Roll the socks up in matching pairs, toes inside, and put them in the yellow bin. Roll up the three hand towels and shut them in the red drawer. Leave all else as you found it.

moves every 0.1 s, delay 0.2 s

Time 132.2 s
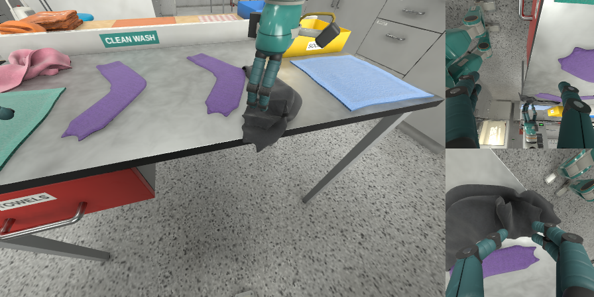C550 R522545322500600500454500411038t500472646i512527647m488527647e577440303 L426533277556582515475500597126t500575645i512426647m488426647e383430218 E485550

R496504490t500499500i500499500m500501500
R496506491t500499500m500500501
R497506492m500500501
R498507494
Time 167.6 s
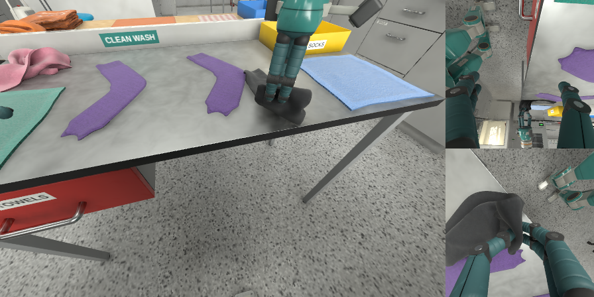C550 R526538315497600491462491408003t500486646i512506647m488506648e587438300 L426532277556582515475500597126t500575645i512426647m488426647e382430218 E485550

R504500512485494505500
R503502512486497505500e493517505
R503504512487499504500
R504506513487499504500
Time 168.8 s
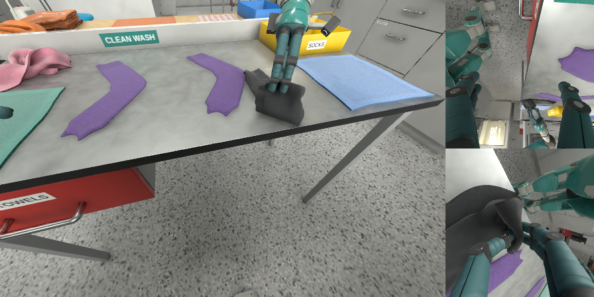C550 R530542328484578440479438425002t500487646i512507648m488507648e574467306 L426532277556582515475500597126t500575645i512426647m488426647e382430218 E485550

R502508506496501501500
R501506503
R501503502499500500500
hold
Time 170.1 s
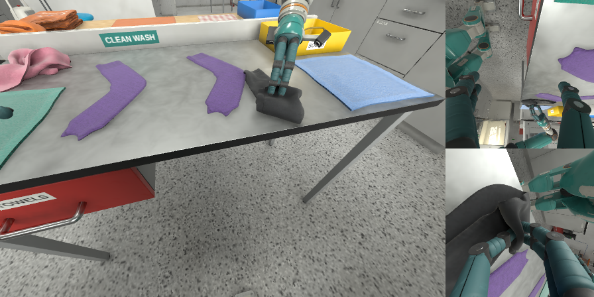C550 R532546333481571432480430431003t500487646i512507648m488507648e559481304 L426533277556582515475500597126t500575645i512426647m488426647e382430218 E485550

R501499505506500498500t500491501i500512500m500512500
R502499508509500497500t500496500i500506500m500506500
R502498509512500497500t500499500i500502500m500502500
R502497508513500497500e521472502
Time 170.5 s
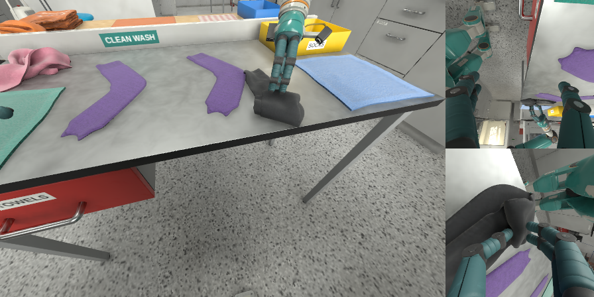C550 R532546335483575437479434428021t500480645i512518646m488518647e564476305 L426533277556582515475500597126t500575645i512426647m488426647e382430218 E485550

R502495507512500497500e518473501
R501493506512500497500
R501492505511500497500
R501490504509500497500
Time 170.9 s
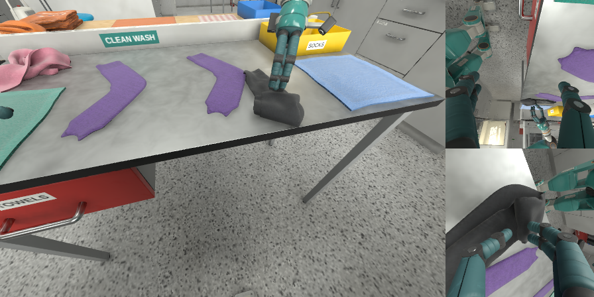C550 R533545339487587453476451416025t500479645i512521646m488520647e572465306 L426533277556582515475500597126t500575645i512426647m488426647e382430218 E485550

R501493502507500498500
hold
R500499501
hold
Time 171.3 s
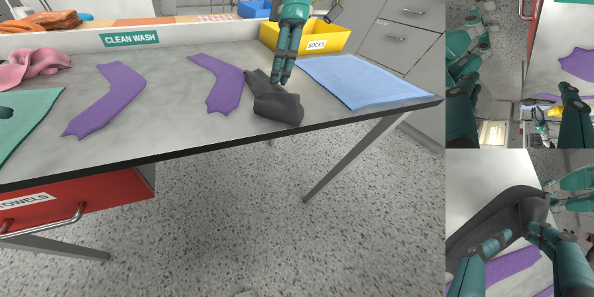C550 R534542340490593464475463411025t500479645i512521646m488520647e578457306 L426532277556582515475500597126t500575645i512426647m488426647e382430218 E485550

hold
R500499496502501499500t500496500i500504500m500504500
R501498492505502498500t500493500i500506500m500507500
R501496488508503497500t500494500m500506500
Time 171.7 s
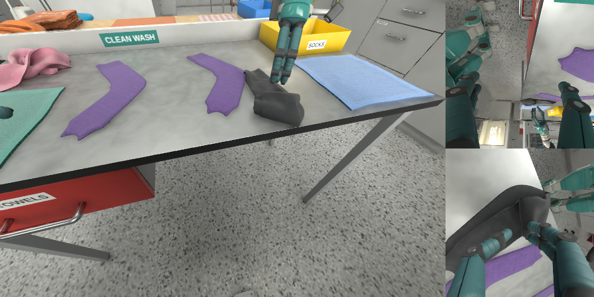C550 R534542340490593464475463411025t500479645i512521646m488520647e578457305 L426532277556582515475500597126t500575645i512426647m488426647e382430218 E485550

R501496485509503496500
R500496484510503496500i500502500e512476493
R500497484510504497500e509476493
R499498485510504497500e506479494
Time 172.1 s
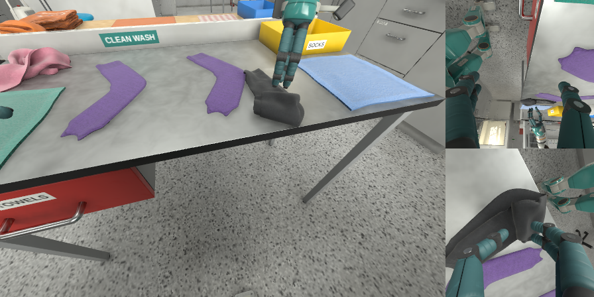C550 R534540335494597476469475408037t500472645i512526646m488526647e584450304 L426532277556582515475500597126t500575645i512426647m488426647e382430218 E485550

R498500486510504496500
R498499487510504496500
R497499487511504496500
R496502487512502496500
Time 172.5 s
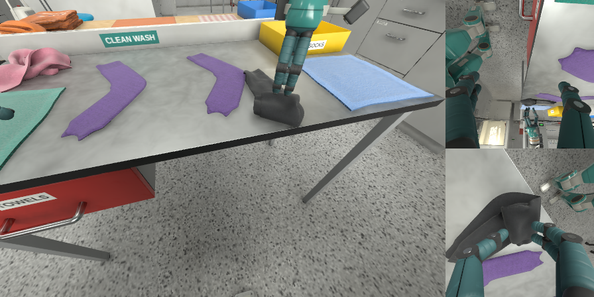C550 R533540328498600492463491408038t500472645i512527646m488527647e587441301 L426533277556582514475500597126t500575645i512426647m488426647e382430219 E485550

R495504487512501495500
R495507487512501494500e485495503
R494511488512500494500e485504505
R496513492511500496500e486508506
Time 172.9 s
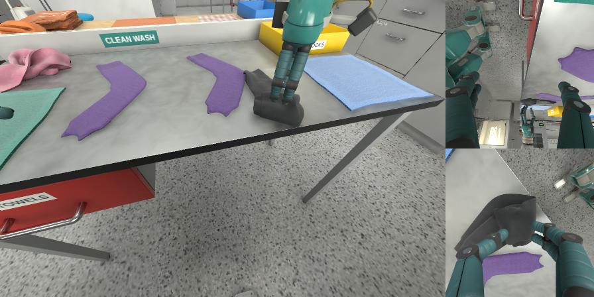C550 R532541323503600507460508409038t500472645i512527646m488527647e583434300 L426533277556582515475500597126t500575645i512426647m488426647e382430218 E485550

R497512497509500497500
R499514499505500498500
R500513500
R501512501
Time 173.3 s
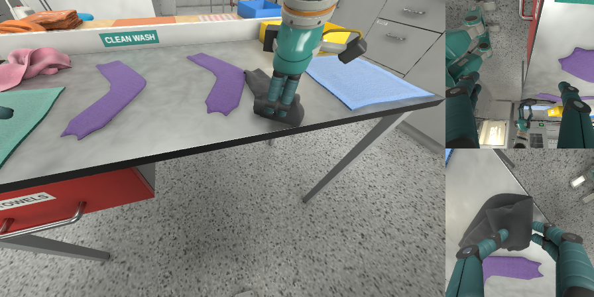C550 R531546320510597522461525411038t500472645i512527646m488527647e577436303 L426533276556582514475500597126t500575645i512426647m488426647e382430219 E485550

R501509502
hold
hold
R500500500
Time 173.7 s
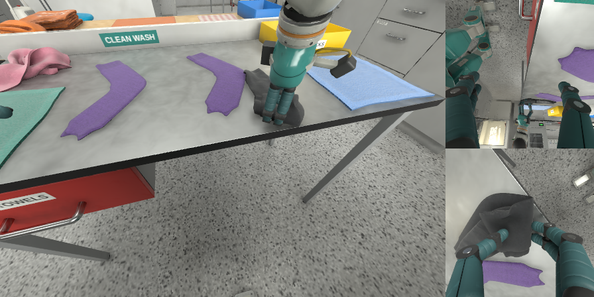C550 R531551320511596524461526412038t500472645i512527646m488527647e575440304 L426532277556582515475500597126t500575645i512426647m488426647e382430218 E485550

hold
Rt500504500i500496500m500495500
Rt500505500i500495500
R500501500m500495500
Rt500505500i500495500m500495500
Rt500505500i500495500m500495500
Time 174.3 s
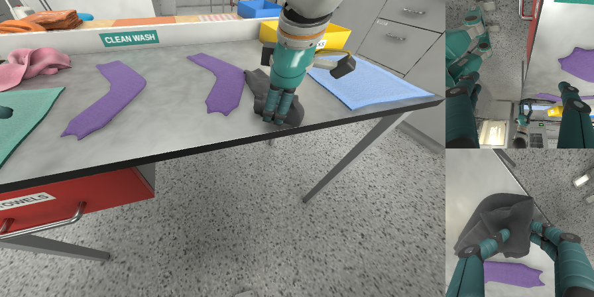C550 R531551320511596524461526412031t500475645i512524646m488523647e575440304 L426532277556582515475500597126t500575645i512426647m488426647e382430218 E485550

Rt500505500m500495500
Rt500505500i500495500m500495500
Rt500505500i500495500m500494500
Rt500505500i500495500m500494500
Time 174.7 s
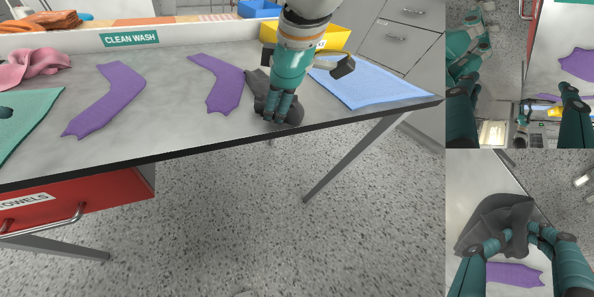C550 R531551320511596524461526412021t500480646i512519646m488518647e575440304 L426532277556582515475500597126t500575645i512426647m488426647e382430218 E485550

Rt500506500i500495500m500494500
Rt500506500i500495500m500494500
Rt500506500i500495500m500494500
Rt500507499i500494500m500493499
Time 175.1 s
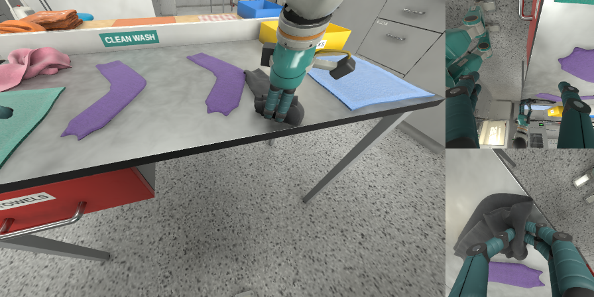C550 R531551320511596524461526412011t500485646i512514647m488513647e575440304 L426532277556582515475500597126t500575645i512426647m488426647e382430218 E485550

Rt500503499i500494500m500492499
Ri500493499m500491498
Ri500492499m500496499
Ri500492498m500497498
Ri500492499
R500500500t500505498i500496498m500495498
Rt500509496i500494497m500492497
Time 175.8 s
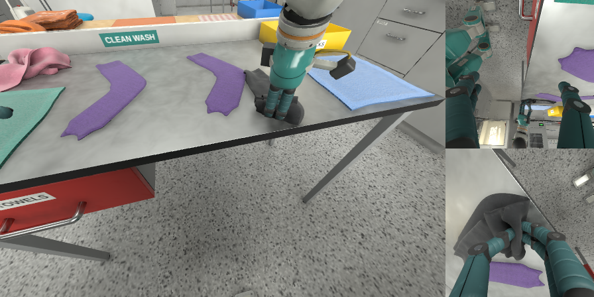C550 R531551320511596524461526412007t500484647i512508648m488509648e575440304 L426532277556582515475500597126t500575645i512426647m488426647e382430218 E485550

Rt500513495i500491496m500489496
Rt500516494i500489495m500487495
Rt500515494
R500501500m500488495
hold
R499501499
R499501499
hold
R500502500
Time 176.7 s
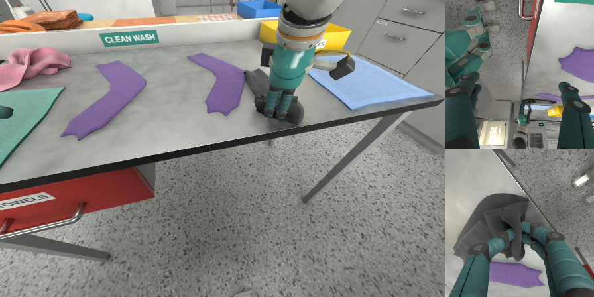C550 R531551320511596524461526412005t500485647i512507648m488508648e575440304 L426532277556582515475500597126t500575645i512426647m488426647e382430218 E485550

hold
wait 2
R501501501
R501501502
R501501503
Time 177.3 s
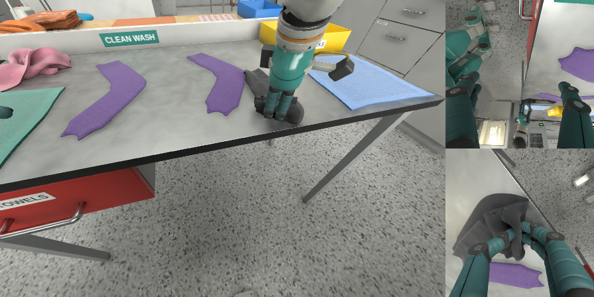C550 R531552320511596524461526412005t500485647i512507648m488508648e575441304 L426532277556582515475500597126t500575645i512426647m488426647e382430218 E485550

R501501502
hold
hold
R502498500499500501500
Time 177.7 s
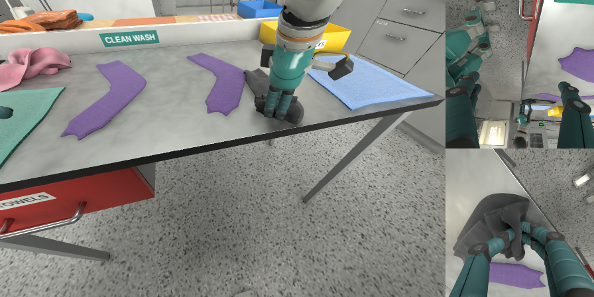C550 R531552321511596524461526412005t500485647i512507648m488508648e575441304 L426532277556582515475500597126t500575645i512426647m488426647e382430218 E485550

R503495499497500501500
R504492497496500501500
R505490497495500502500
R505489496495500502500
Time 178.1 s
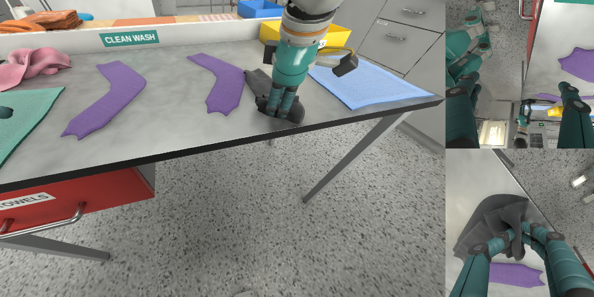C550 R532550320510597521461523411005t500485647i512507648m488508648e577440304 L426532277556582515475500597126t500575645i512426647m488426647e382430218 E485550

R505489495495500502500
R505489495494496502500
R506489495493492502500
R508489494492490502500
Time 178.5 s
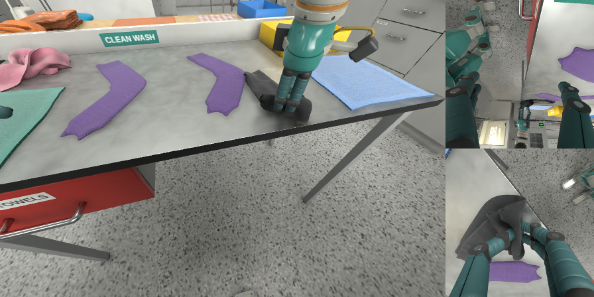C550 R534545318506599514461516409005t500485647i512507648m488508648e582437301 L426532277556582515475500597126t500575645i512426647m488426647e382430218 E485550

R508489493491489502500
R508490493492487502500e513495493
R507491494492487502500
R504493497491488501500
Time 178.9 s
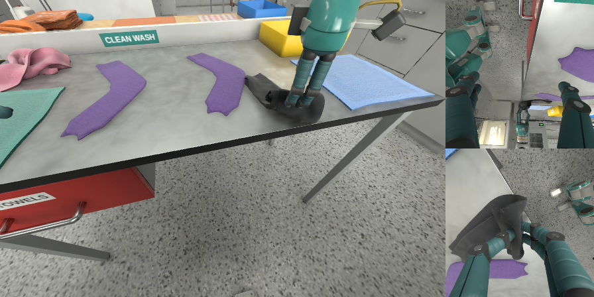C550 R537541315502600503476503403005t500486646i512507648m488508648e590434298 L426532277556582515475500597126t500575645i512426647m488426647e382430218 E485550

R502496500490488501500
R500498503490487500500
R499498505490487499500
R498498506489487499500
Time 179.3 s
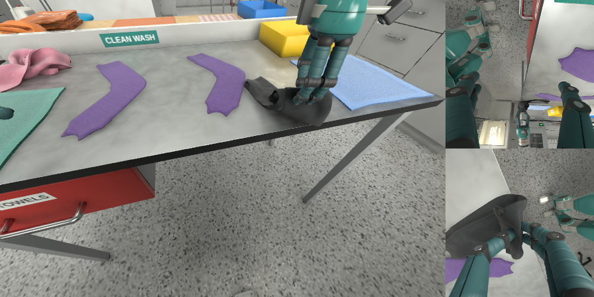C550 R539538314500600490494490401005t500486646i512507648m488508648e593435297 L426533277556582515475500597126t500575645i512426647m488426647e382430218 E485550

R498499507489488500500
R498500508490489500500
R498500509490490499500
R498502510490493499500
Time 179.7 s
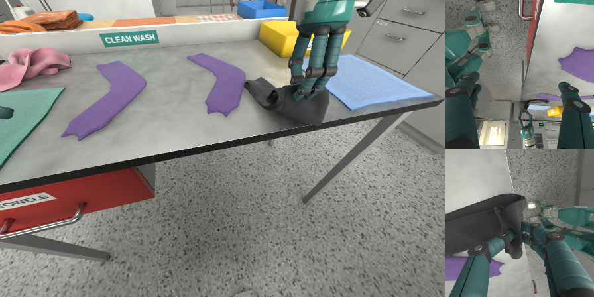C550 R538537317504597475513475404005t500486646i512507648m488508648e590439300 L426533277556582515475500597126t500575645i512426647m488426647e382430218 E485550

R497504511491498498500e481513508
R497506511491500498500e479514508
R497507512492500498500
R497508512492500498500
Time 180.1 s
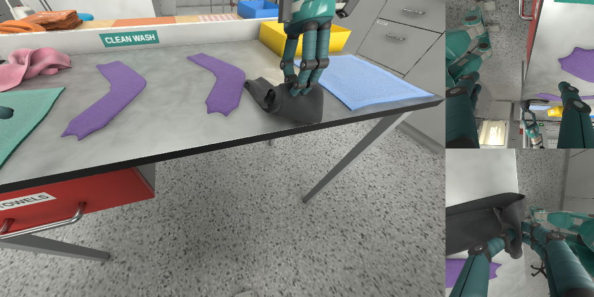C550 R537538321509592462519461410005t500486646i512507648m488508648e583445303 L426533277556582515475500597126t500575645i512426647m488426647e382430218 E485550

R497508511492500498500
R498509510491500498500
R498510510492500498500
R498510510493500498500
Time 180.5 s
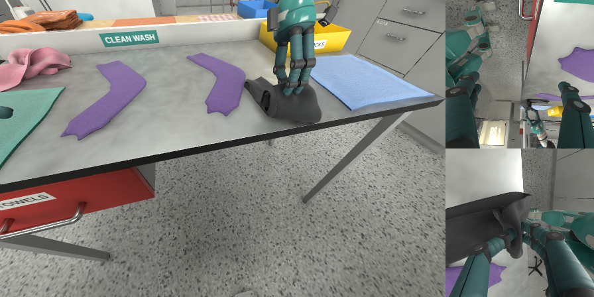C550 R536542326511586451518449416004t500486646i512507648m488508648e574454306 L426532277556582515475500597126t500575645i512426647m488426647e382430218 E485550

R498508508493500499500
R498507506495500499500
R499506505498500499500
R499503503499500500500
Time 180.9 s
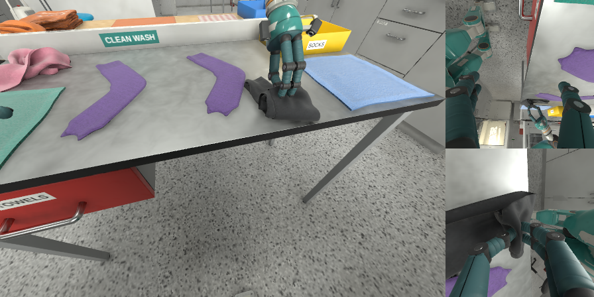C550 R535545330513580441517440422004t500486646i512507648m488509648e563465307 L426532277556582515475500597126t500575645i512426647m488426647e382430218 E485550

hold
hold
R500501502501500500500
R500501504502500500500
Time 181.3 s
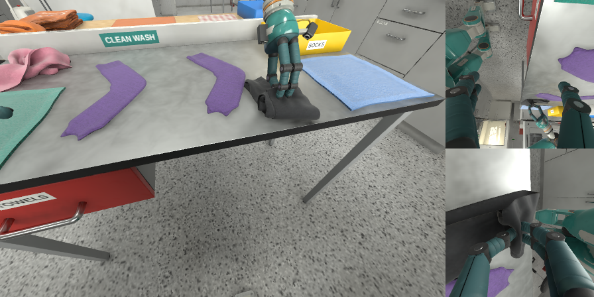C550 R534546331513579440516439423004t500486646i512507648m488509648e559470306 L426532277556582515475500597126t500575645i512426647m488426647e382430218 E485550

R499501506503500501500
R498501507504500501500
R498501508505500501500
R498501508505500501500
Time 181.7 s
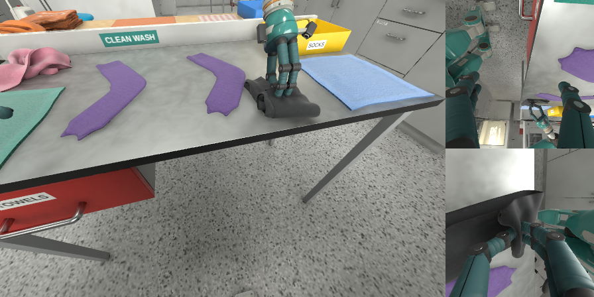C550 R534547333512581443517441421004t500486646i512507648m488509648e559470306 L426532277556582515475500597126t500575645i512426647m488426647e382430218 E485550

R499501507
R499501504502500500500
R499501502
hold
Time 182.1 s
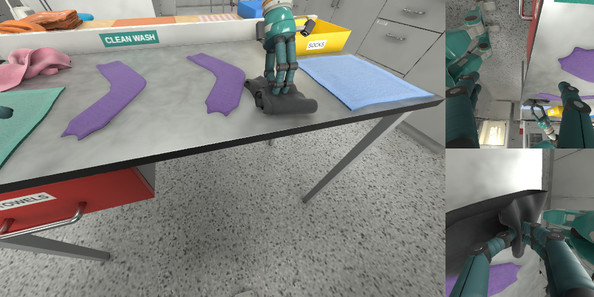C550 R534547336512584447517446418004t500486646i512507648m488509648e559469306 L426532277556582515475500597126t500575645i512426647m488426647e382430218 E485550

hold
hold
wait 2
R500499500501500501500
R500499501t500509496i500494496m500493496
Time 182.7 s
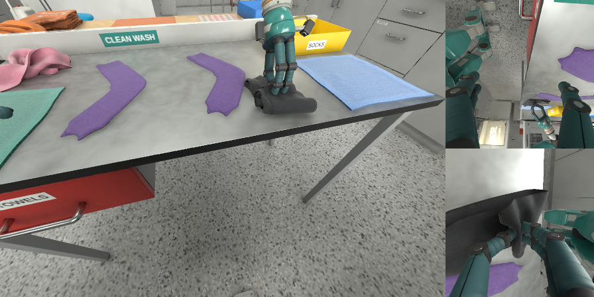C550 R533547337512585448517447417004t500486646i512507648m488509648e558469306 L426532277556582515475500597126t500575645i512426647m488426647e382430218 E485550

R500498501501500500500t500500498i500505498m500503498
R499499501502500500500t500493499i500512499m500511498
R499499504504500501500t500491500i500513500m500512499
R499499505506499501500t500491500i500512500m500512499e505488501
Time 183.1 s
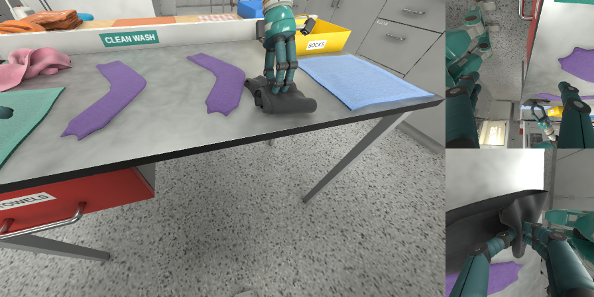C550 R533547337511585449518448416006t500486646i512509647m488510648e560468306 L426532277556582515475500597126t500575645i512426647m488426647e382430218 E485550

R499499507509499502500t500496500i500505500m500505500
R498498508512500503500t500499500
R498497508511501503500t500501500i500499500
R499494507510500502500t500505499i500496499m500497499
